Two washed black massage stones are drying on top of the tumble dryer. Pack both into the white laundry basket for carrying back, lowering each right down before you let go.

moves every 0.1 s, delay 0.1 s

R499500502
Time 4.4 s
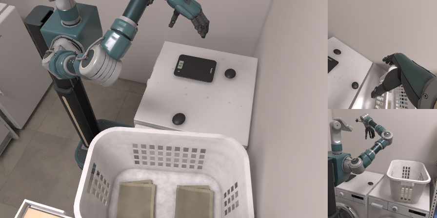C556 R519656442501600501596499473096t515488623i521606624m504606625r487607622l472604602e452648390

Rt505503501i501504499m500501500
Rt529521502i504515493m500511498r499504499
Rt553554491i508529482m501529491r497517493l495505497
Rt550582470i511534473m501542480r493529484l488512490
Rt527574464i509523479m502536476r492530481l486517483
Rt502547473i505512487m501519483r493521482l486514483
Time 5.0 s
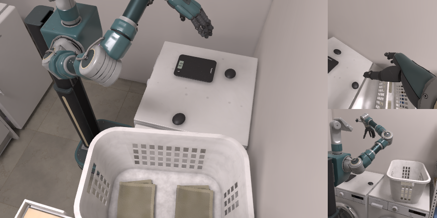C556 R519656442501600501596500473090t558521622i527626613m504627621r485618618l469607601e452648390

Rt495522486i502507491m501508490r496513486l489509488
Rt495510494i501506493l493505492
Rm500498502r499500500l497502496
R500501503t497502499i500498502m500491511r501490511l500497503
R503505505500499500500i499491510m500485516r502487513l502492508
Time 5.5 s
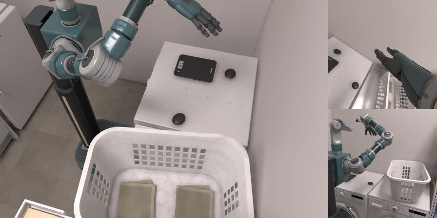C556 R519656442501600501596500473048t570587586i534644596m506656599r477647595l452622584e452648390

R508512511500497500500i499491509m500485514r502487512l501494506
R513519516499496499500i499494505m500485511r502482513l501495504
R518526521499495499500i499494504m500479512r503479513l501496503
R522533526500493499500i499495503m500489506r501489507l501495503
R525537529500492498500i499494503m500488505r501491504l501494503
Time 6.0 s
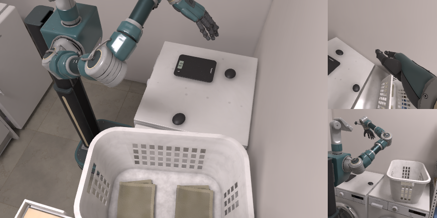C556 R523662446501600500597499477031t568587586i532631609m506635618r480626614l454611596e456651392

R526538529500492498500i499493502m500495502l502493502
R526538529500492498500i499493502l502492502
R525537529500492498500i500500498m500498501r500501500l500502497
R525538529500492498500t499501500i500499500m500496502r500498501l500500499
R525538529500492497500t498502500i500495502m500494502r501495501l501496502
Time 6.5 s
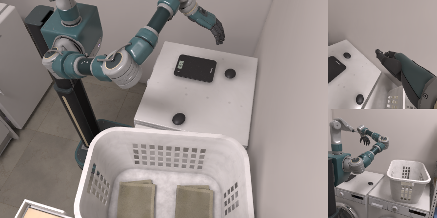C556 R539683462504600500600496493017t568587586i530619616m506621625r481613620l457599602e466661399

R526538529500492497500t495504499m500493502r501494502l502493503
R526538529500492497500t494504498i499495502m500494502r501496501
R526538529500492497500t502498501m500505498r499504499l499500500
R525538529501492496500r499505498l499501500
R525537529501492496500m500507498
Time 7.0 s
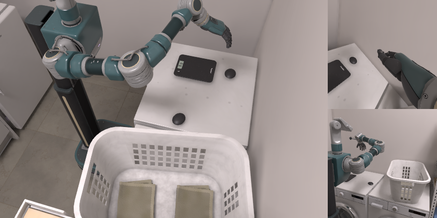C556 R553703476507600501599493507007t564591585i530613618m506614628r482609622l458595604e475672409

R526537529500492496500
R526537529500492495500t501500500
R525538528501492495500
R525538528502492495500
R526538528502492494500
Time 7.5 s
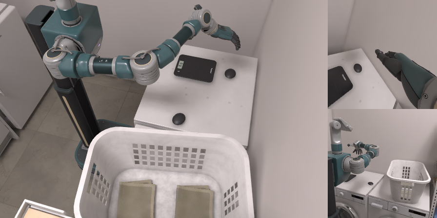C556 R567723491514599503597486522014t569588587i529613618m506621626r481613620l458596604e481684422

R526538528502492493500
R525537527502492492500
R522534524503492491500
R518529520503493491500
R513521514503495492500
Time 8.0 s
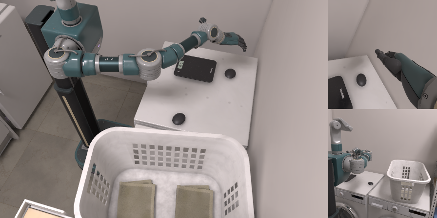C556 R581742505524597509590474535014t569588587i529613618m506621626r481613620l458596604e483699439

R508512509502497494500
R503505504
R500502501501500499500
hold
R498499499
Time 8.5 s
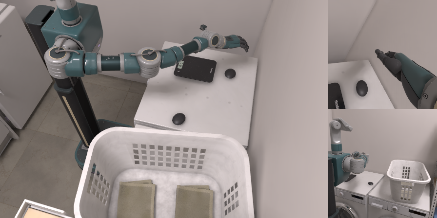C556 R586749510531594514586466539014t569588587i529613618m506621626r481613620l458596604e482704447

hold
R498500499
R498505500e499508502
R497512500e500515501
R497519500e500521501
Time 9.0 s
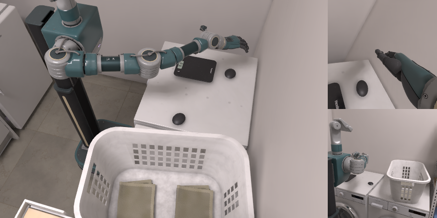C556 R586751510531594514586466539014t569588587i529613618m506621626r481613620l458596604e482705447

R498523499e499524502
R498526500e499525503
R498525500e499524503
R498522500e500523502
R498520500e500523501
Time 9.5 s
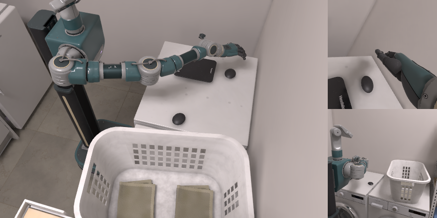C556 R586762510531594514586466539014t569588587i529613618m506621626r481613620l458596604e482717447

R498522500e500524501
R498522500e500524501
R498523500e500525501
R498523500e500525501
R498523500e500525501
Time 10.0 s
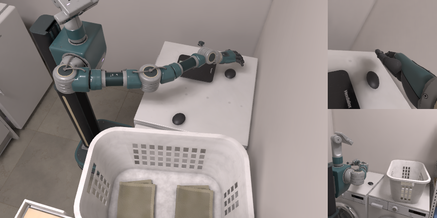C556 R586775510531594514586466539014t569588587i529613618m506621626r481613620l458596604e482729447

R498522500e500524501
R498522500e500524501
R498521499e500524500
R498517499e500522499
R498510500e499515500
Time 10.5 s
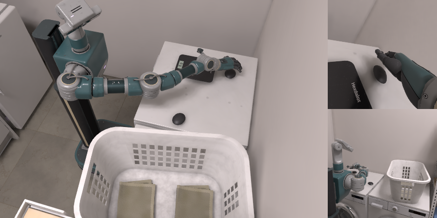C556 R586786510531594514586466539014t569588587i529613618m506621626r481613620l458596604e482741447

Re499505501
hold
hold
hold
R498501499
R498504500
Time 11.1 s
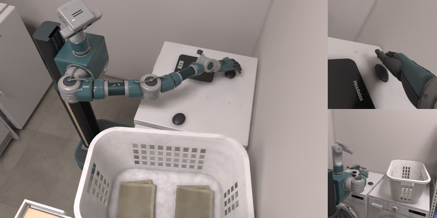C556 R586789510531594514586466539014t569588587i529613618m506621626r481613620l458596604e482745447

R498508501
R498512501
R498514501
R498514500
R497511500
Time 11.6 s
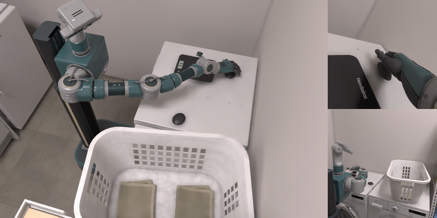C556 R586793510531594514586466539014t569588587i529613618m506621626r481613620l458596604e481747449

R496505498500499500500
R494501495
R490500489500497500500
R487500484500496500500
R484500480500495500500
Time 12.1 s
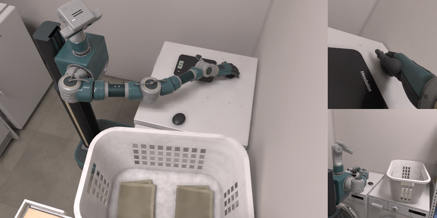C556 R584796509531594514585466541014t569588587i529614618m506621626r481613620l458596604e482749444

R482499478500495501500i500498501
R481499476500495501500
R481499476500494501500
R482500477500494501500i500498501
R483500478500495501500
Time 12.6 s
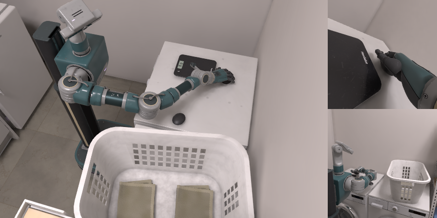C556 R576796497529594517581466548014t569588587i530614618m506621626r481613620l458596604e481748423

R484500480499496501500
R485499483499497501500
R488500489
R492500495500500501500
R496496499i499498501
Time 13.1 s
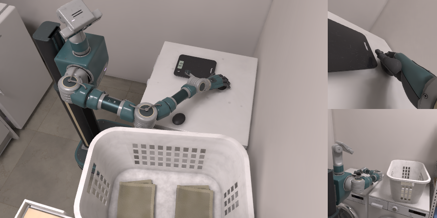C556 R569796488527594518578467554014t569588587i530613619m506621626r481613620l458596604e477747409

R498491500m500499500
R500483501499502501500i500499500
R502476502498503503500i500501499
R504473504496505504500
R506476505495507506500
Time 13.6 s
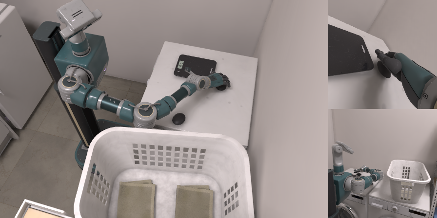C556 R568790487525595517580470552013t569588587i529611619m506620626r481613620l458596604e478743409

R508482506494509508500
R510486505494511509500
R510490505494511509500
R509492505495511509500
R507496504495509508500
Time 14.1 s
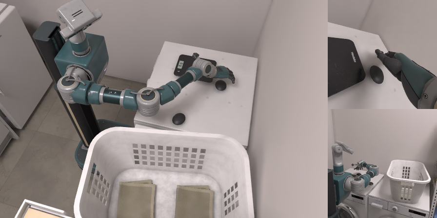C556 R572781488513599504591486540013t569588587i529612618m506620625r481613620l458596604e482734422

R506499503496507506500
R503503502498504504500
R501505501499503502500
hold
R499501500
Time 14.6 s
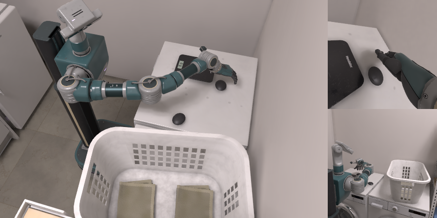C556 R575781490503600499595498530013t569588587i529612618m506620625r481613620l458596604e483732434

hold
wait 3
R498499501
hold
hold
hold
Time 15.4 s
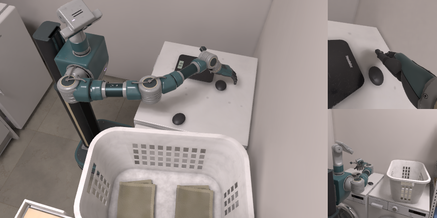C556 R575782490503600498596498530013t569588587i529612618m506620625r481613620l458596604e483732434

Rt501497502i500500501
Rt506479513i498499502m500498500r501500500l501500500
Rt495446531i495496504m499493500r502498501l503502500
Rt464419535i493493505m499492500r504496501l507505500
Rt444424523i494491505m499492500r505494502l510504500
Rt453451507i496496502m499493500l510505499
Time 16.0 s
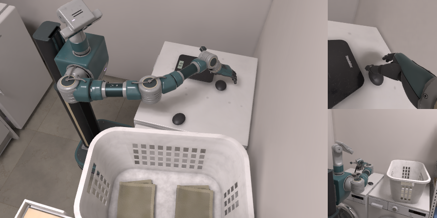C556 R575782490503600498596498530072t554524623i523608623m505612626r484610621l463600604e483732434

Rt475476497l507504499
Rt491491497r501499500l504503499
hold
R499501500500502500500t498508501i500495501m500494500r501494500l501497502
R499503501500506500500t499510502i500495501m500489500r500489500l501493504
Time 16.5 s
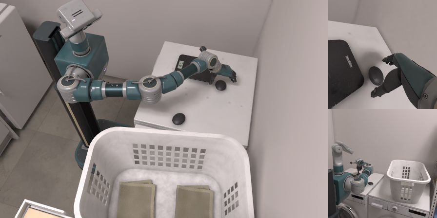C556 R575782490503600498596498529096t516489623i521604625m504607626r487606622l472604602e483732434

R500504501500510500500t499508501r500495500
R500505501499511500500t500503500m500496500r500496500l500497502
R500505501499511500500m500498500r500498500l500499501
R500505501500511500500i501505498
R500505500500509500500t500507501i500504499m500498500
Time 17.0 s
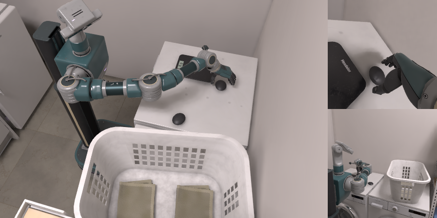C556 R575784490502600497599499512082t515498624i520595627m504596626r488597622l472597606e483732438

R499506500500505500500t499500500i500506498m500500499
R499506500t500499500i500503499
R499505500i500503499m500501500
R499505500
R498505500
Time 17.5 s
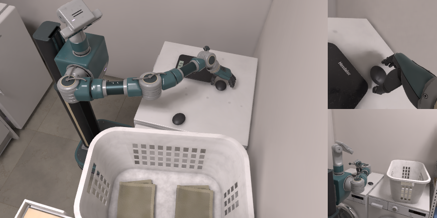C556 R576788490502600498600499506082t515499625i520596627m504596625r488596622l472597606e483734440

R498506501
R498506500t500506501i500505499m500498500l500502499
R499505500t500517501i500499500m500495500
R499504500t501527500i500493502m500492500
R499503501t500493499i501507498m500502500l500503499
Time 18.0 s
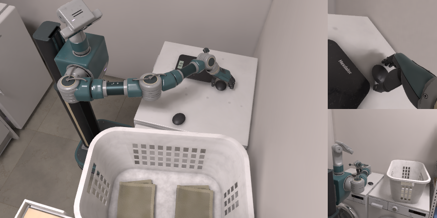C556 R576791490501600497600499506070t515509626i520595627m504593625r488596622l472599605e483735440

R498503501i501506498l500499500
R499500500i500504498m500505500
Rt500492499i500498499l500497501
Ri500497500
Rt500510501i500498501m500497500
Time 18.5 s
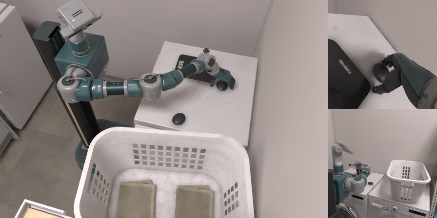C556 R576791490501600497600499506082t515499625i521597626m504595625r488596622l473594607e483736441

Rt501520501i500493502m500494500
Rt501527500i500489502m500493500
Rt500491499i500501499m500503500
Rt499480498
Rt499476497i500507498
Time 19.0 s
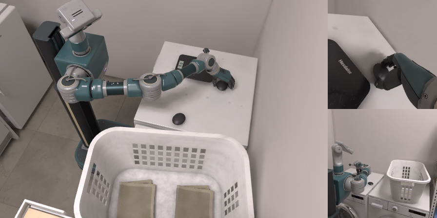C556 R576791490501600497600499506066t515510626i521591627m504592626r488596622l473593608e483736441

R498499501t500491499i500503499
Rt501500500
Rt500503501i500499500
Rt500503500
Rt500505500i500495500m500495500r500495500l500494501
Rt500510500i500490500m500490500r500490500l500488501
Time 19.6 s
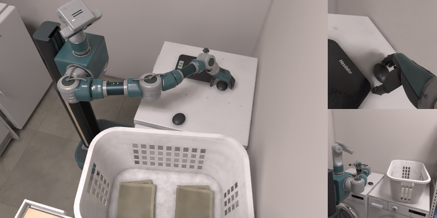C556 R576791490502600497600499506083t515497624i521596625m504595625r488596622l473593608e483735441

Rt500513500i500488500m500488500r500488500l499489501
Rt500512500i500488500m500488500r500488500l499494499
Rt499500500i500501500m500501500r500495500l499503499
Rt500501500i500501500m500502500l500504500
Rt500504500
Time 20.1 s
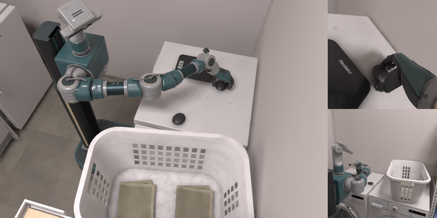C556 R576791490502600497600499506059t515509624i521583626m504583626r488581622l472581609e483736441

Rt500508500i500495500m500496500r500497500l500497500
hold
Ri500495500r500496500l500496500
Rt500506500i500495500m500496500
Rm500497499
hold
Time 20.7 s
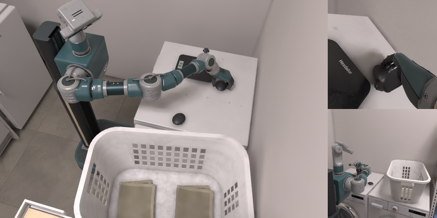C556 R576791490502600497600499506057t515511625i521583626m504584626r488578622l472580609e483736441

Rt501507499
hold
R499498500
R499495500
R498490500e500496502
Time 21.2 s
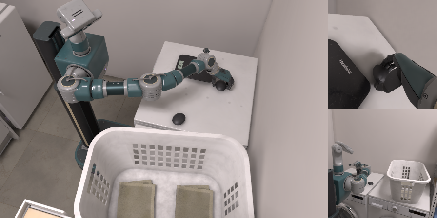C556 R576791490501600497600499506057t516511624i521583626m504583625r488578622l472579609e483736441

R498484500e500489502
R498479500e500481502
R498476500e500478503
R498472500e500476503
R499469500e500474503
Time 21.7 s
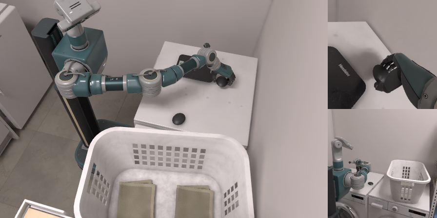C556 R576781490501600497600499506057t516511624i521583626m504583625r488578622l472579609e483728440

R499471500e500475503
R498473500e500476503
R498475500e500477503
R498476499e500478503
R499476499e500478503
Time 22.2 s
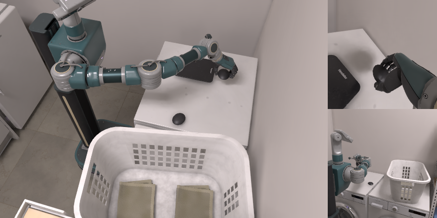C556 R576767490501600497600499506057t516511624i521583626m504583625r488578622l472579609e483715440

R498476500t499507500e500478503
R498474500e500477503
R498475500e500477503
R499475500e500478504
R498475500e500478504
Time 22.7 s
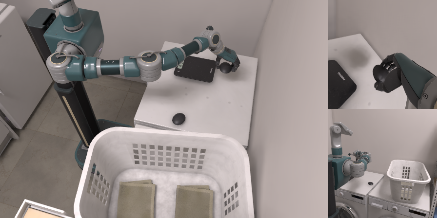C556 R576756490501600497600499506057t515511624i521583626m504583625r488578622l472579609e483702440

R498475500e500477503
R498475500e500477503
R498475500e500478503
R498475500e500478503
R498476500e500478503
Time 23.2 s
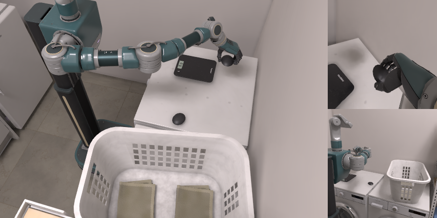C556 R576742490501600497600499506057t515511624i521583626m504583625r488578622l472579609e483690440

R498478500e500478504
R498482500e500481504
R498487500e501486504
R498493500
hold
